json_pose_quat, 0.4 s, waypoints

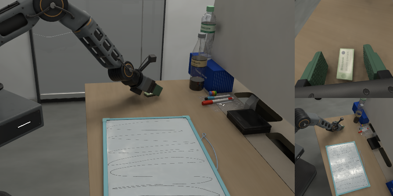R 326 610 31, 19 81 -56, 97 -24 -1, 66. Camera 953 -383 532, -49 76 -42, 83 56 4
{"arm": {"position": [0.326, 0.610, 0.031], "rotation": [0.294, -0.696, -0.543, -0.367], "gripper": 0.066}}

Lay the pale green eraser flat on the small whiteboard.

{"arm": {"position": [0.327, 0.611, 0.024]}}
